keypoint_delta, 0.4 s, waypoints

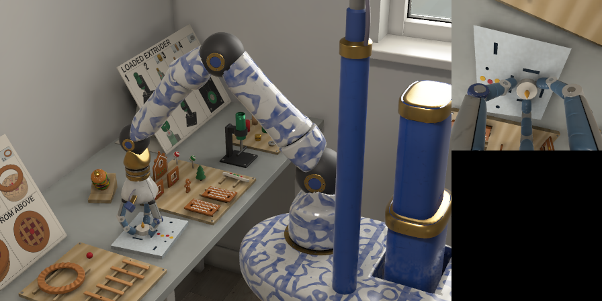R -249 1069 1586, -1 100 -1, -78 0 63, 40, tips 0 -28 146, 24 14 146, -24 14 146. Base. Camera 1085, -2 48 88, 100 4 0

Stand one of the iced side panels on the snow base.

R501473510504501497496501502t500500500i500500500m499501500 B500500500
